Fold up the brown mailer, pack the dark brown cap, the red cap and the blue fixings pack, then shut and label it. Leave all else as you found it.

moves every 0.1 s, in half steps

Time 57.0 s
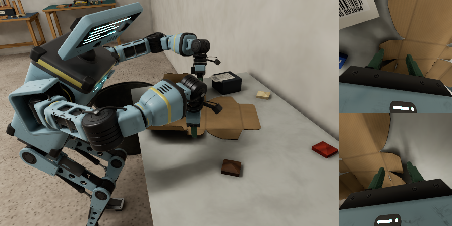C530 R516632453505595531485532406061e448588395 L529632534495595469485468406060e475587604

R499540486 L504540516e497524514
R499532494502500500500 L503534506498500500500e497512506
R498522498 L500522500e498510502
hold
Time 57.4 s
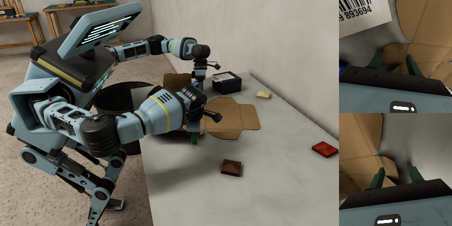C530 R515639451505594534485534407061e446591393 L529639536495594466485466407060e475590606

R500502500
hold
hold
R503502506486498501500 L498502504514500499500
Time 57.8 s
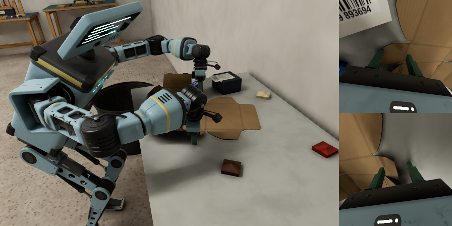C530 R515639451505594534485534407061e446592393 L529639536495594467485466407060e475591606

R505504514472498503500 L499502508528498497500
R506502517466498504500 L499502508534498494500
R503498514468498505500 L499508510532498495500
R503490514 L498514504522498498500
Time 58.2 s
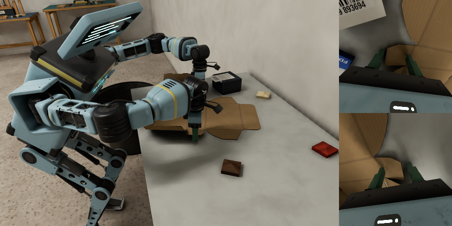C530 R516640454502599512486512402061e453587402 L529640538499599488486488402060e477586601

R503482512 L498522502510500499500
R501488506500500500500 L498516500
hold
R500500502
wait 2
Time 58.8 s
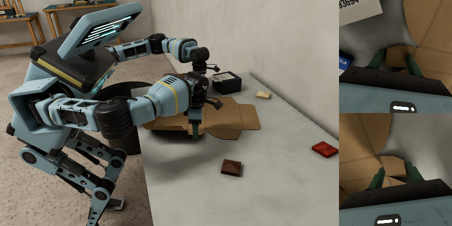C530 R517637456501599510486510402061e454586404 L529642538500600493486493401060e477587599

R501500506 L499504494
R503500510 L499502490
R503500514e505490512 L496502484
R501500514e505494510 L496502482
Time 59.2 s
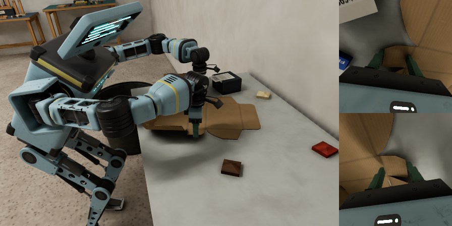C530 R517637458501599510486510402061e455585405 L529642537500600493486493401061e478587598

R501500512e503498506 L496502484e503496492
hold
hold
hold
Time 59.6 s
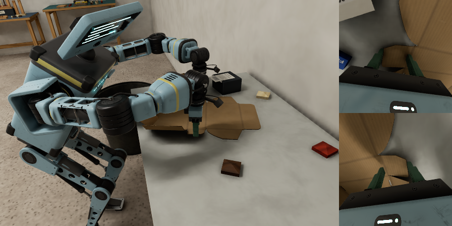C530 R517637458501600509485509401062e455584406 L529642537500600494486494401062e478586598

hold
R499500510 L497492490492500501500
R499496508506498499500 L497480492488500501500
R499488510512498499500 L499470490484502504500
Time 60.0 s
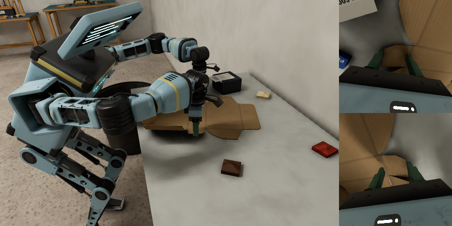C530 R517636458501600509486509401062e455584406 L529640537499600491486491401061e477586599

R501482512518500498500 L499464488482502504500
R501480514520500498500 L498462484480500502500
R502480516520500496500 L498460482480500502500
R501480514516500496500 L498464482484500502500
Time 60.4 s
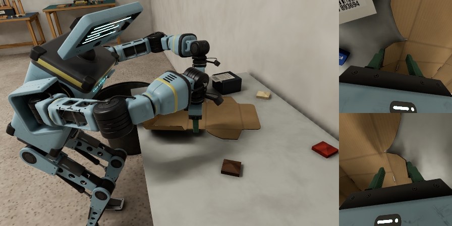C530 R517632461503598522486522403061e453585403 L528632534497597478486478404060e476585601

R501482510512500499500 L498470484490500501500
R501488506 L499482488494500501500
R500496500 L500492496
R498504484504500500500 L502504516496500500500
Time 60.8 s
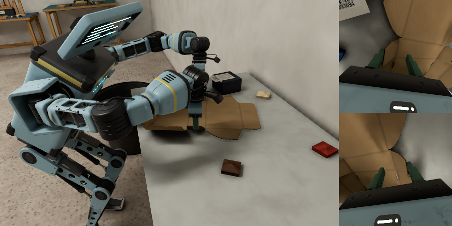C530 R518629462504596527487527405061e453585402 L528628532496596473486473405060e476585601

R494514466508500499500 L504514536492500501500e489510531
R494532462510500499500 L504530540490500501500e486518538
R497544472510500499500 L503542530492500501500e489524529
R499540486 L502544516
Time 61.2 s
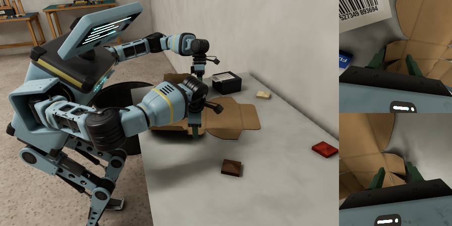C530 R516634456505595532487533406061e449590396 L529633538496595468486468406060e474588608

R500530496 L501536506498500500500
R500516502 L500520500
hold
hold
